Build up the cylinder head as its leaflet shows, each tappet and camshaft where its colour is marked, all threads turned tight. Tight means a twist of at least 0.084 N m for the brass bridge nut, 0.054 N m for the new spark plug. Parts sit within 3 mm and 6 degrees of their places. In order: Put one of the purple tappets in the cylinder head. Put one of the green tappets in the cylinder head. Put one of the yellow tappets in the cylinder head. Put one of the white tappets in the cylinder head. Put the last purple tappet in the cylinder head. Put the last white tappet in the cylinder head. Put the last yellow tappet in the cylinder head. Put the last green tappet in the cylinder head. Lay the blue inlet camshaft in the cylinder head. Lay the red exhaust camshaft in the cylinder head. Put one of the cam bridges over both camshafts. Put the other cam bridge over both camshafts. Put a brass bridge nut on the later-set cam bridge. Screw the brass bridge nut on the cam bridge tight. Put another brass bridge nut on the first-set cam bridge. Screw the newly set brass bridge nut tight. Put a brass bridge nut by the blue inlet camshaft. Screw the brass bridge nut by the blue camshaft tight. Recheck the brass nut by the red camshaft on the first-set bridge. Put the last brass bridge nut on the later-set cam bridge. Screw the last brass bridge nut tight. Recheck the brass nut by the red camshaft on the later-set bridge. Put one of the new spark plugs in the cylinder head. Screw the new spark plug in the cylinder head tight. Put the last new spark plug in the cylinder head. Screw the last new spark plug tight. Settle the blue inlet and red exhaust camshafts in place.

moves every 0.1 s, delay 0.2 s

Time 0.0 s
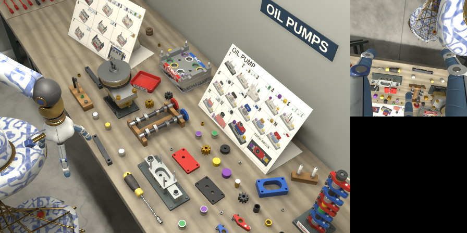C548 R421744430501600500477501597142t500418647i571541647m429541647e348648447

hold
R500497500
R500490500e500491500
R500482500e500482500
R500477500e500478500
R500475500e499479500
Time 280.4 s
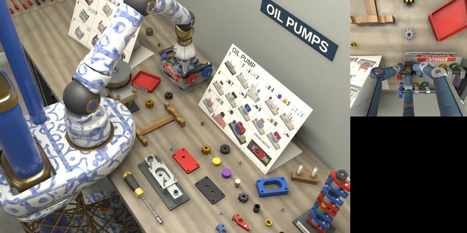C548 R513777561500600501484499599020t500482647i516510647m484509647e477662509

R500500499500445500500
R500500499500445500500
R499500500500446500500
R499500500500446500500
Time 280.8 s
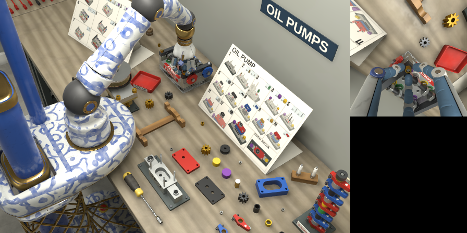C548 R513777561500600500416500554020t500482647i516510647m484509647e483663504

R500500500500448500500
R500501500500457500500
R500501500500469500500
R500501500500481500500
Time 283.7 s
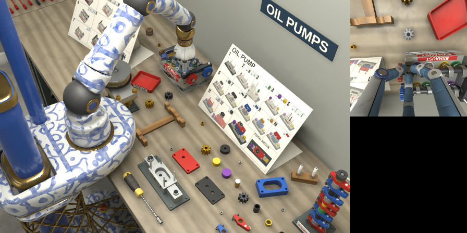C548 R513778561500600500509500600007t500488647i510506646m490506646e475662511

R499499500500556500500
R499499500500555500500
R499499500500555500500
R499499500499555500500
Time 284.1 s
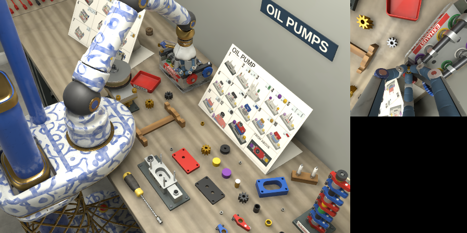C548 R513778561500600500581500558007t500488647i510507646m490506646e469662515

R499499500499555500500
R499499500500555500500i485489490
R499499499500555499500
R500499500500555500500
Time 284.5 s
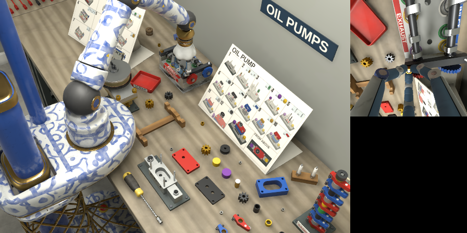C548 R513778561500600500597500477007t500489646i510507646m490506646e464664520

R500499500500556500500
R500499500499555500500
R499499500499555500500
R500499500500555500500
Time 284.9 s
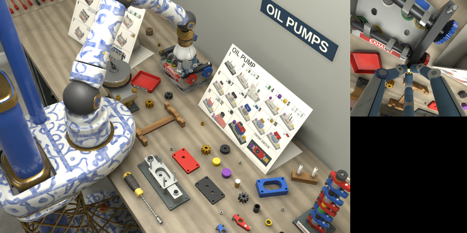C548 R513778561500600501547501412007t500489647i511506646m490506646e458666524

R500499499500555500500e485510512
R500499499499556500500
R500499500499554500500
R500499500500541500500
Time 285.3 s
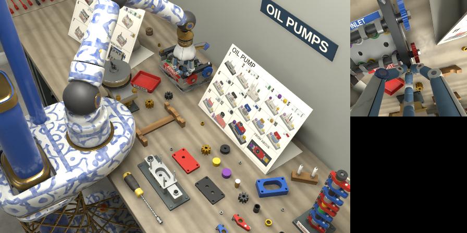C548 R513778561500600501464501407007t500488647i511506646m490506646e452669529

R500499499500527500500
R500499499500514500500
Rt500509496i488493493m511492493
hold
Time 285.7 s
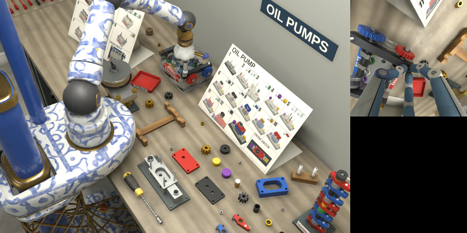C548 R513778561500600501416501446007t500488647i511506646m490506646e448673532

hold
R500499500500499500500t500505498i494497497m506496497
R500499500500497500500t500501500i500499500m501500500
R500499500500490500500t500499500i501500500m499501500
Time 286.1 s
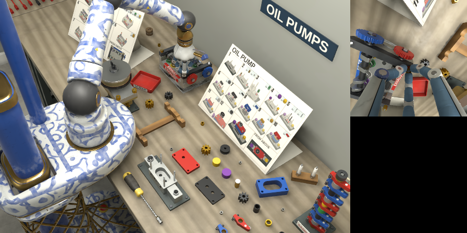C548 R513778561501600501414501450008t500488647i511506647m490506646e448673532

R500499499500480500500t500499499i501500499
R500499499500465500500t500498499i502501499m498501499
R500498500500452500500t500498499m498501499
R500498500500447500500t500495499i504502500m496503499
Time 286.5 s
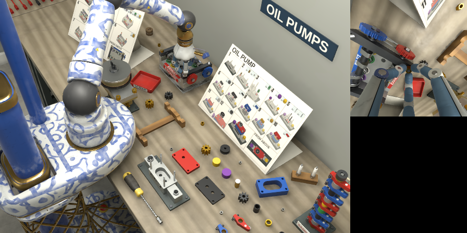C548 R513777560501600501423501436011t500486648i512507647m488507647e449672532

R500499500500446500500i503502500m496502500
R500499500500445500500t500498500m498501500
R500499500501445500500
R499500499501446500500
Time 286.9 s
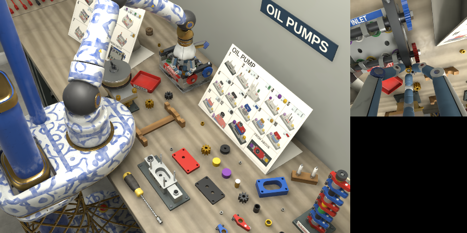C548 R513777561500600500490500400019t500482646i515509646m485509646e454668528

R500500500500445500500
R500500500500445500500
R500499500500446500500
R500499499500446500500m500500501
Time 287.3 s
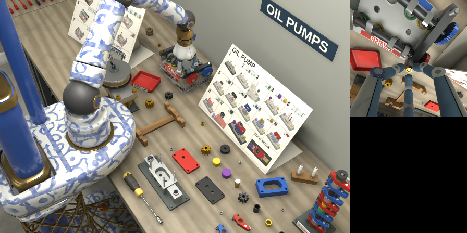C548 R513777561500600500568500427020t500482647i516509646m484509646e459665523

R500500500500445501500
R500500500500445501500
R500500500501446500500
R500500500501446500500
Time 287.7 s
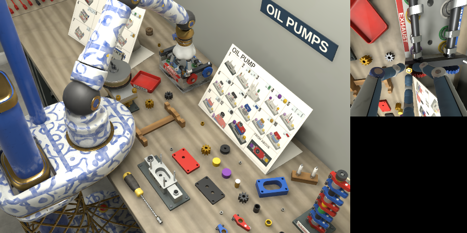C548 R513777561500600500600500502021t500482647i516509646m484509647e465663518

R500500500500446500500
R500500500500446500500
R500499500500445500500e511500492
R500499499500445500500
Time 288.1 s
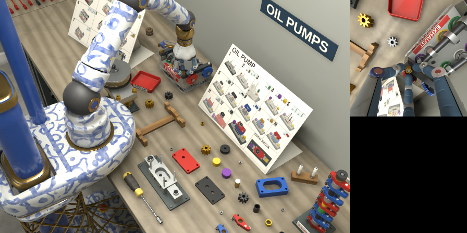C548 R513777561501600500565499576021t500482647i516509646m484509647e471662513

R500500500500446500500
R500500500500446500500
R500500500499446500500
R500500500499445500500
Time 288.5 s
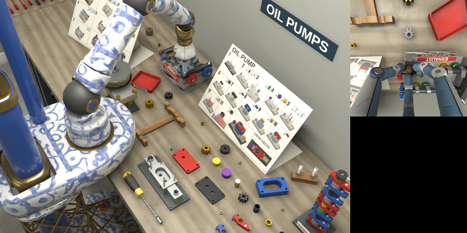C548 R513777561501600501486499599021t500482647i516509646m484509647e476662509

R500500500500445501500
R500500499500446501500
R500500500500446500500
R499500500500446500500
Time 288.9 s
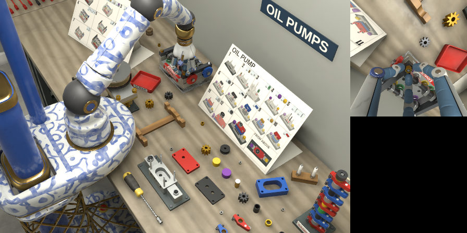C548 R513777561500600500417500556021t500482647i516509646m484509647e482663505

R500500500500447500500
R500501500500457500500
R500502500500469501500
R500501500500481501500
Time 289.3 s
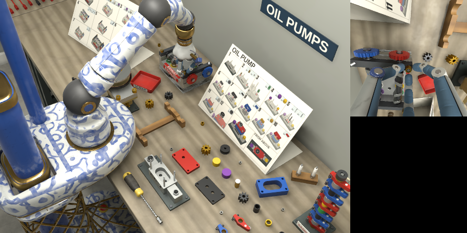C548 R513777561501600500403501476021t500482647i516509646m484509647e488666500

R500500500500490500500
hold
hold
hold
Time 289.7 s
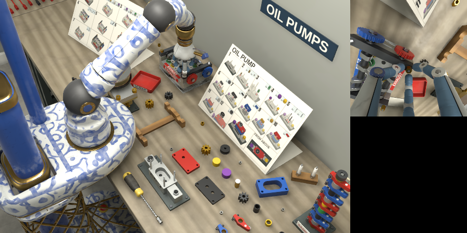C548 R513778561500600500416500446021t500482647i516509646m484509647e491667499

R500500499500498500500t500505500i496498500m505497500
R500500499500497500500
R500500500500496500500t500505500i496498500
R500500500500496500500t500505500i496497500m505497499
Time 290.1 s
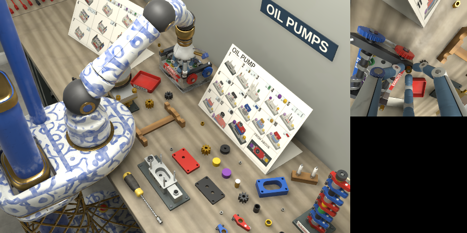C548 R513778561500600500417500444019t500482647i516509646m485509647e491667498

R499500500500499500500t500500499i496498500m503498499
R499500499500503500500t500499499i496497500m501499499
R500500499500513500500t500505498i497498498m505497498
R500500500500524500500t500511496i491495494m511494494
